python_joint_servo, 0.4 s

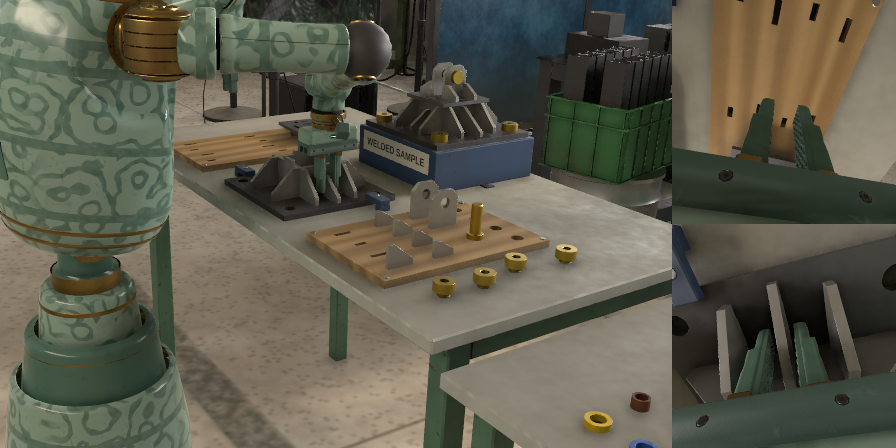R joints 97 24 -110 98 109 -83 9, 468 -89 856, 1 0 -100, -100 0 -1, 20. L joints 71 61 -54 110 131 -133 -86, 457 328 981, 0 0 -100, 0 100 0, 20. Torso joints 303. Base. Camera -385 -1453 1376, 51 79 -35, 85 -53 2
right.servo_j([1.700, 0.415, -1.921, 1.713, 1.906, -1.444, 0.157])
right.gripper.move(0.020)
left.servo_j([1.242, 1.057, -0.941, 1.921, 2.279, -2.324, -1.509])
left.gripper.move(0.020)
torso.move(0.303)
base.move(0.000, 0.000, 0.000)

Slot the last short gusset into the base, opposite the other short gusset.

right.servo_j([1.755, 0.429, -1.908, 1.749, 1.965, -1.479, 0.175])
left.servo_j([1.242, 1.058, -0.941, 1.923, 2.279, -2.324, -1.508])
